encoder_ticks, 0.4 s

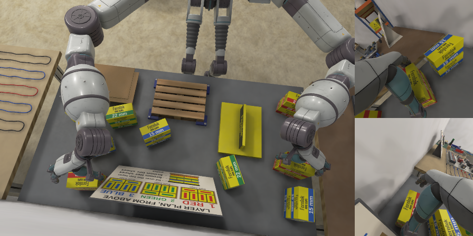R joints 128 42 -95 62 54 -87 112, 983 -501 160, 25 3 -97, 8 -100 0, 119, tips 22 -23 147, 30 139 149, 6 139 149. L joints 111 43 -74 87 44 -109 105, 865 352 104, 0 0 -100, -32 -95 0, 119, tips 21 23 147, 30 -139 149, 6 -139 149. Torso joints 311. Camera 1075 -135 1037, -38 -2 -93, -6 100 1
3507,2531,966,2758,2667,1061,3317,119,22,-23,147,30,139,149,6,139,149,3316,2543,1210,3042,2549,806,3246,119,21,23,147,30,-139,149,6,-139,149,311

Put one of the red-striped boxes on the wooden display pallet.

3507,2530,966,2756,2667,1061,3317,119,21,-23,147,30,139,149,6,139,149,3311,2542,1210,3040,2547,810,3246,119,21,14,150,30,-133,152,6,-123,154,311
